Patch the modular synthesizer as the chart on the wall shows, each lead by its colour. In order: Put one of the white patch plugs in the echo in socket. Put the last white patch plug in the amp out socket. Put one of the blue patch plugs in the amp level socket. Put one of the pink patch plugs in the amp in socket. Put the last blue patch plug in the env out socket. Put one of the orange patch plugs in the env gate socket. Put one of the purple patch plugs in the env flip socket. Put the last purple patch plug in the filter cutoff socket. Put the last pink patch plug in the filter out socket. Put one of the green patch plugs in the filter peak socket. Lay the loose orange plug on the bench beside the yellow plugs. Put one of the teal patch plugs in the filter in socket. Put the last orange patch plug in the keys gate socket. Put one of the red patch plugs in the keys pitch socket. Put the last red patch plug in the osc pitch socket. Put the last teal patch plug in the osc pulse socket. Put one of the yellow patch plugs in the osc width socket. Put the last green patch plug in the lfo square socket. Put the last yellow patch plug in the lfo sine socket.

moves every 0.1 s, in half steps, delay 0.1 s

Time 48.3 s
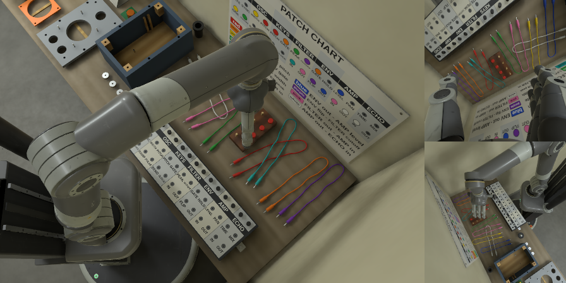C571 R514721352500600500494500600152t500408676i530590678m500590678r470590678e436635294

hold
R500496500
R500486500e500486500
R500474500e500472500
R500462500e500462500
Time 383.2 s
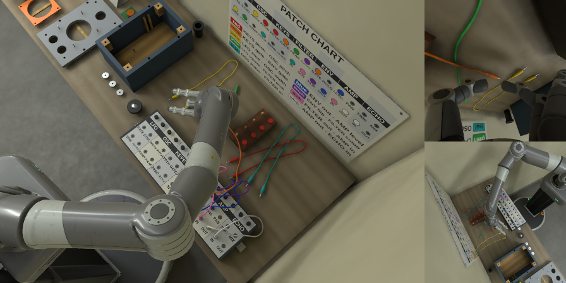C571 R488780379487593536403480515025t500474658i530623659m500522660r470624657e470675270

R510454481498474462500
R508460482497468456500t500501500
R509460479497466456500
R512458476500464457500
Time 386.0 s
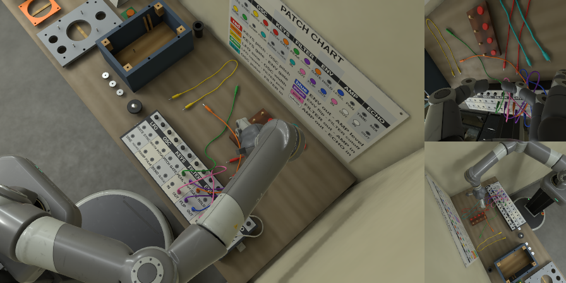C571 R517754335476595520534528410023t500476658i530623659m500522660r470625657e465676247

R519544482450468505500
R522546478452472504500
R525558471460480501500
R526568464470488499500
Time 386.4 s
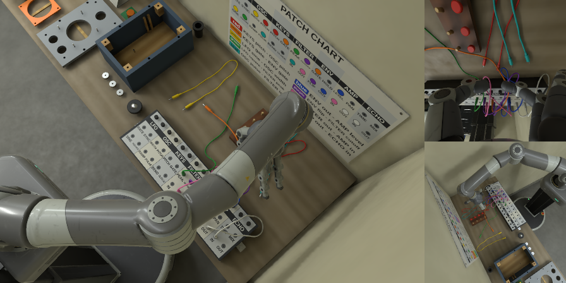C571 R521765330470594482554501416023t500476658i530623659m500522660r470625657e471678273

R528564461484494498500
R522552468
R512528482
hold
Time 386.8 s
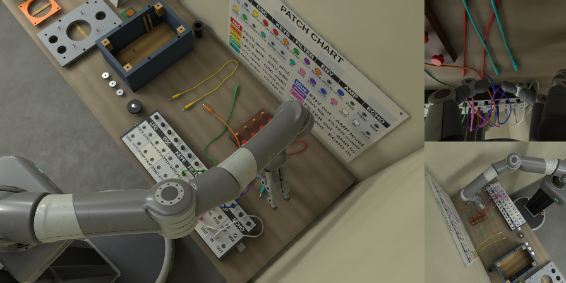C571 R526778322471591472557493418023t500476658i530623659m500522660r470624657e472688281

hold
hold
hold
hold
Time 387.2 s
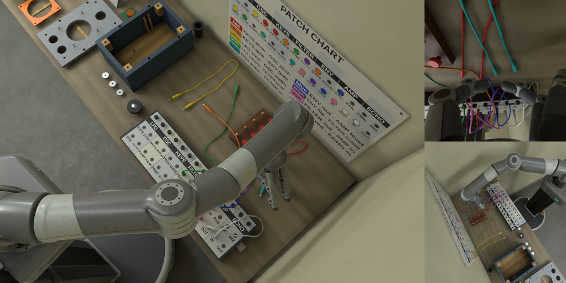C571 R526778322472592472557492418023t500476658i530623659m500522660r470625657e472688281

R501498497
hold
hold
hold
R501488504500488500500t500502500i500502498m500498500
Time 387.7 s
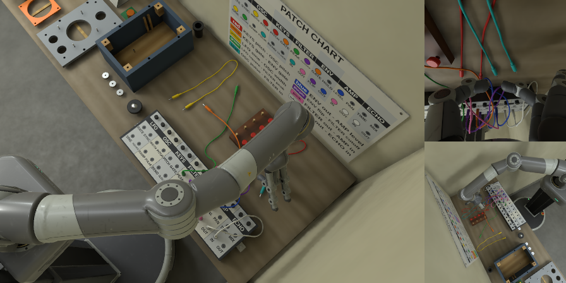C571 R526778322472592472557492418023t500476658i530623659m500522660r470625657e472688281

R503476507500474500500t500502499m500497499e499494498
R503472512500464500500t500507496i500499501m500488494r500497502
R505480513500460500500t500502499i500502498m500496499r500499500
R505498513500468500500t500507497i500499500m500490495r500498502
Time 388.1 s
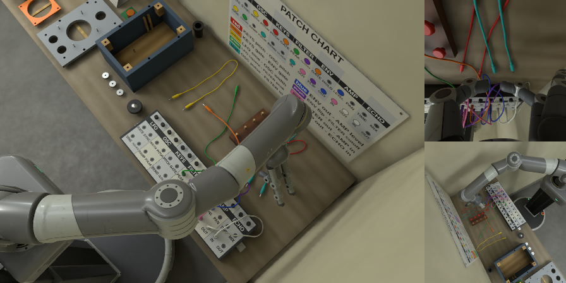C571 R527774323477592467570492429016t500478657i530622660m500517658r470623658e472687281

R504516511500478500500t500499501i500503497m500501502r500502498
R502516506500488500500t500499502i500505496m500505503r500502498
Rr500501499
Rr500503497
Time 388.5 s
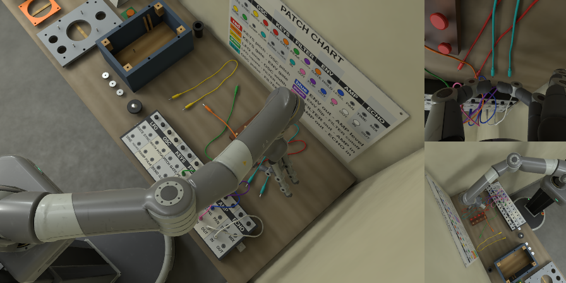C571 R528775325483592464582492444011t500480657i530621661m500514658r470621660e472688282

hold
R499500498499504498500t500497500m500503500r500504496
R496496491500516496500
R493496483502530495500
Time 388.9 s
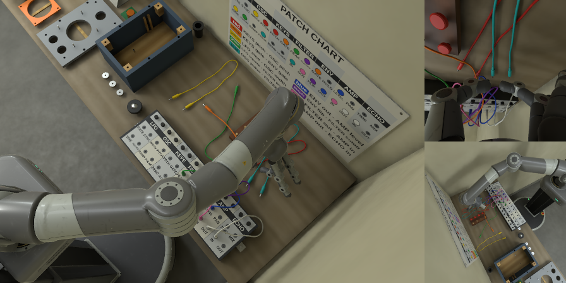C571 R528775325484592464581492443016t500479658i530625657m500519660r470621661e472687282

R494508481504534494500
R494522485503530492500
R496518491500518496500
R499506498500506500500
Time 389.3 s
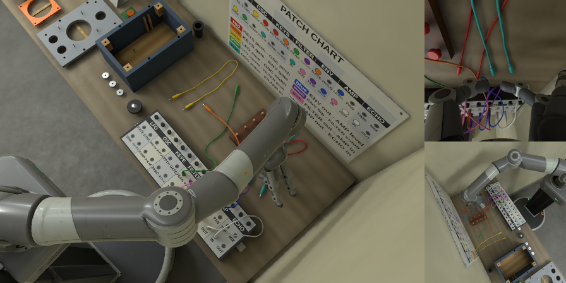C571 R526777322481593470566489425020t500477657i530625657m500521660r470621660e472686276

hold
hold
R501480504499492503500t500501500r500504496
R504466509499484507500m500499500r500505496
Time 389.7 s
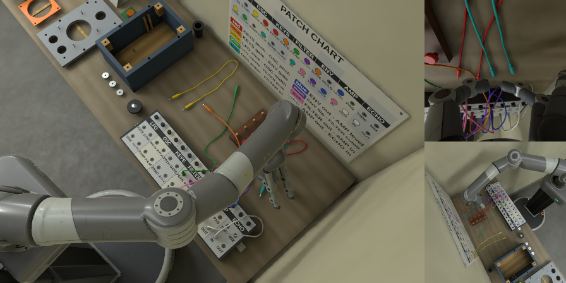C571 R526778321480593470564489424020t500477658i530625657m500521660r470621660e472686276

R506484515499484507500
R508512514499488507500
R505516507500492504500r500501499
R501506502
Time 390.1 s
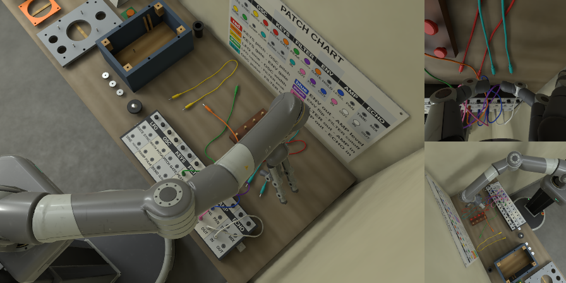C571 R528775324479592467572492431019t500478657i530625657m500520660r470625657e472687282

hold
hold
R496518495500506500500
R488536487500512500500e502524484
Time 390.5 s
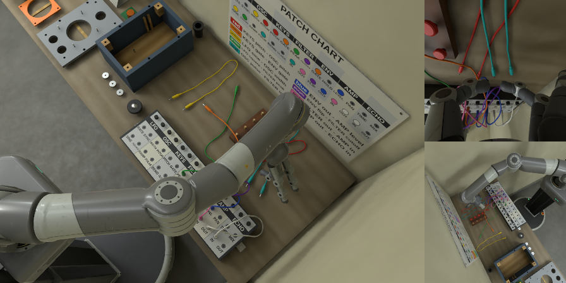C571 R528776324479592467573492432019t500478658i530625657m500520660r470625657e472687283

R483548479498516501500
R483550479498518501500
R488542487500512500500
R493530494
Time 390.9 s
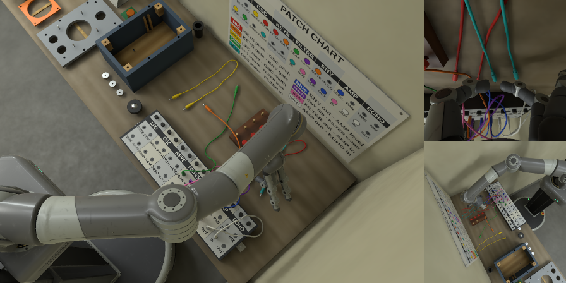C571 R525785320475592469565492424019t500478658i530625657m500520660r470625657e472693279

R497518497
R499512498
R500508500
hold
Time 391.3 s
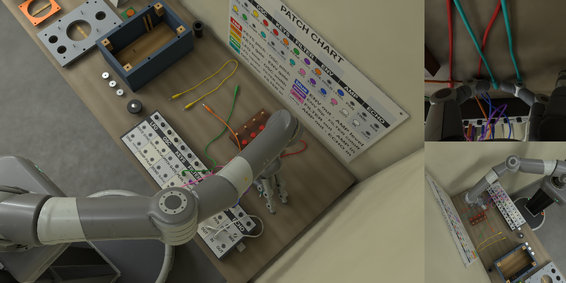C571 R524790320474592469563492423019t500478657i530625657m500520660r470625657e472695278

Rt500500501
hold
Rt500503501m500497500
Rt500504501m500496501
Rt500504501m500496501
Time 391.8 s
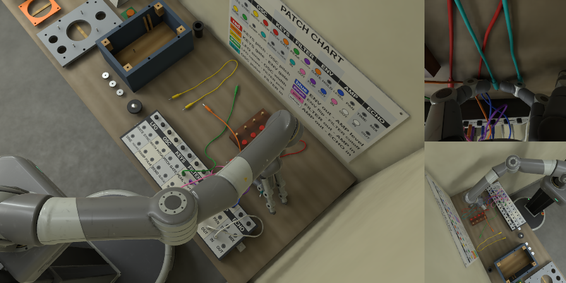C571 R524790320474592470564493423016t500480657i530625657m500518660r470625657e472695278

Rt500504500m500495500
Rm500495500
Rt500503501m500495500
Rt500503501m500498500
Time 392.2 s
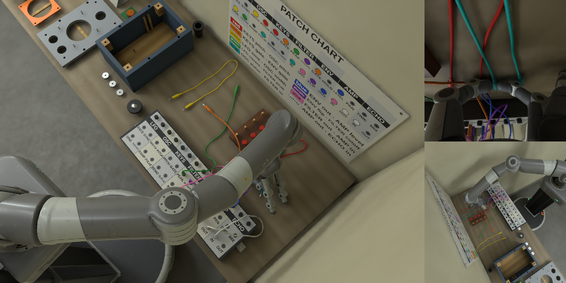C571 R524790320474592470564492423007t500483657i530625657m500513660r470625657e472695278

Rt500501499i500499501m500495497r500499501
Rt500506496i500495504m500488493r500495504
Rt500510494i500493506m500482489r500493506
R499502498t500511494i500493506m500481489r500493506
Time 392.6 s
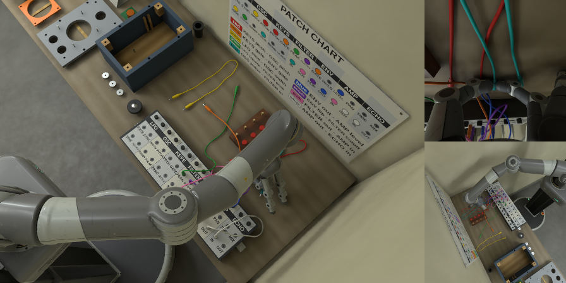C571 R524791320474592470564492423004t500484657i530622659m500511660r470622659e472695278

R499498498i500492506r500492506
R499496498t500512493i500492506m500481488r500492506
R500490500i500492506m500481488r500492506
R498484501i500492506r500492505
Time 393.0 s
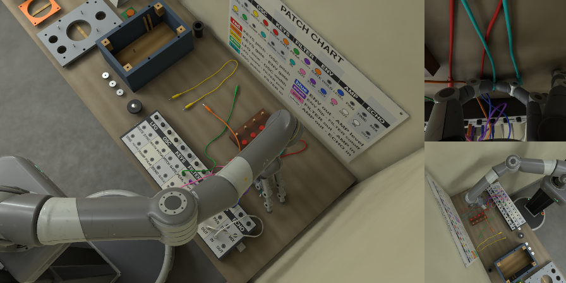C571 R524790319475592469563492423003t500484658i530617664m500511660r470614666e472695278

R500478500t500511494i500492505m500483489r500492505
R502472499t500508496i500492505m500488493r500493504
R500470500t500506497i500492505m500490495r500493504
R498474501i500492504
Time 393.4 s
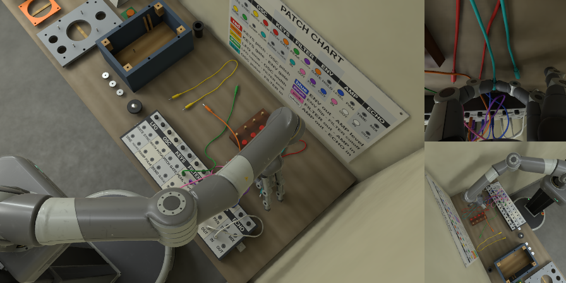C571 R524784320475592469563492423003t500484658i530606671m500511661r470603672e472692277

R500484500i500495503
Ri500497502r500498501
Ri500497501
Ri500499500
hold
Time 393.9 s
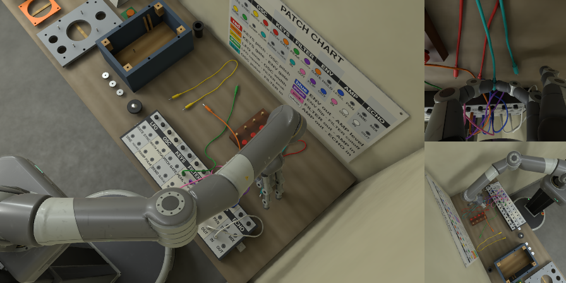C571 R524782320474592469563492423003t500484658i530598675m500511661r470599675e472689277

Ri500498501r500499500
R506486515t500508495i500497501m500487492
R520462539t500509495m500486491r500499500
R531442561500502494500m500485491r500497501
R533430573501508482500t500510495i500499500e494472550
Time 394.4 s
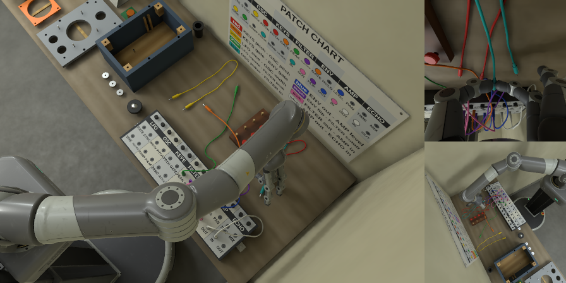C571 R526778324474592470563492423003t500484658i530595676m500511661r470598675e472688282

R534424575504514468500t500510494m500484490
R533424573508522456500t500509495m500485491
R531426572510524449500t500511494m500482489
R527426569511524446500t500513492m500479486
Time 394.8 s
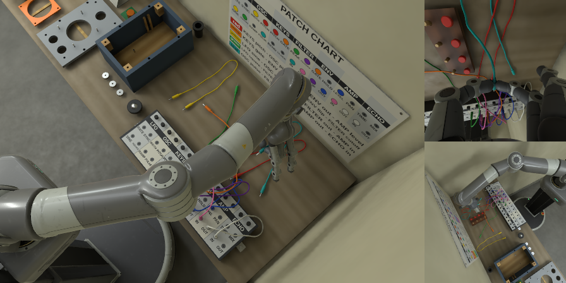C571 R534762340492596474551482416003t500484658i530594676m500511661r470595676e470678289

R524418561511526446500t500515491m500477484
R521410552511526446500t500516490m500474482e477420496
R514400542511526446500t500518488m500472479e473420496
R509394529509526447500t500516489m500474481r500499500e465416499
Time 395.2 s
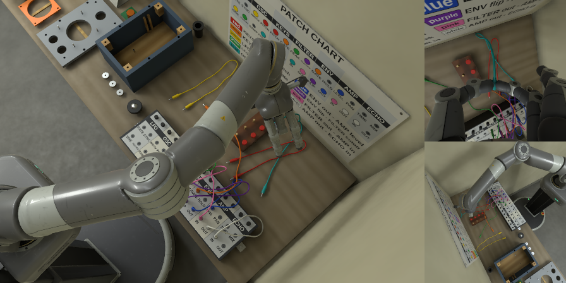C571 R540743354527594479524472407003t500485658i530594676m500511661r470595676e466661288

R506390519509524447500t500515491i500499501m500477484r500498501e459414506
R502390516509524447500t500516489m500474481r500499500e454418514
R501388513509526447500t500518488i500500501m500472479e453428523
R501388513509526447500t500519487m500471477r500501500e455440533
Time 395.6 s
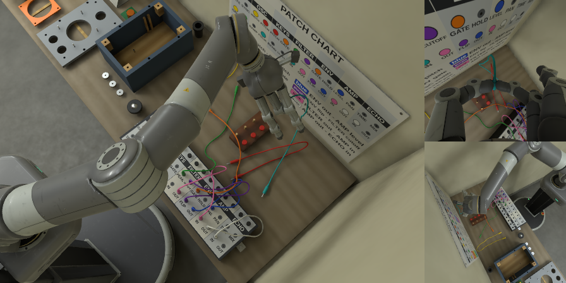C571 R542722359555580478498475403003t500485658i530594676m500511661r470594676e457642290

R503390514509526447500i500500499e456452541
R503390514507526448500i500501499e459464549
R503400512507524452500i500501499e468478549
R502418510506520461500e478488541
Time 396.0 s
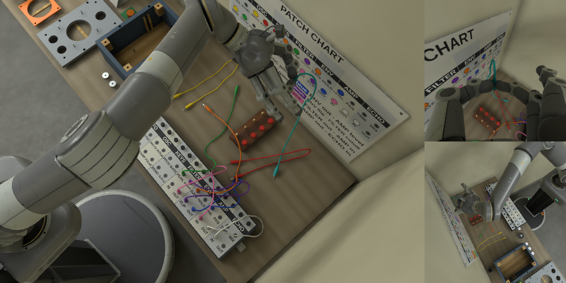C571 R543693362580551468468491406003t500485658i530594677m500511661r470595676e448631298

R502448506505514474500
R503478503502506488500
hold
Rt500517488i500499500m500472479r500499500
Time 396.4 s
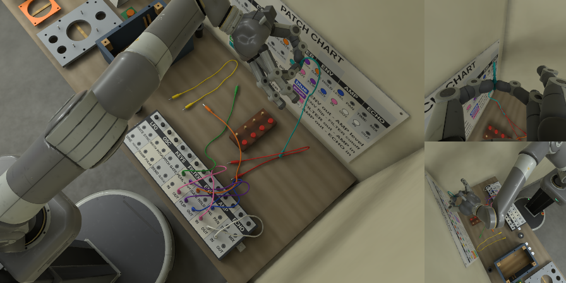C571 R544680363585536461458502409003t500485658i530595676m500511661r470595676e444629304

R500502500499500498500t500514491i500496502m500477484r500496501
Rt500511493i500494502m500482488r500495502
Rt500509494i500497501m500485490r500498501
Ri500501500r500501500
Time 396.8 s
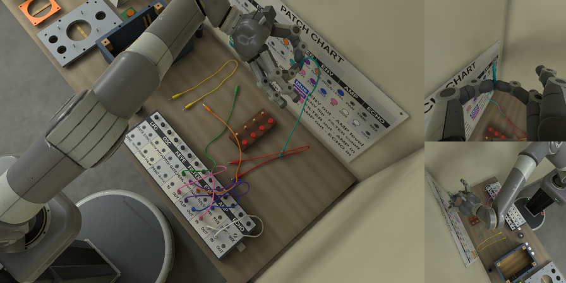C571 R544681363585535461458502409003t500485659i530591678m500511661r470591677e444629305

R499490498i500503499r500502499
R499472498
R500446500i500502499r500502499
R500416500
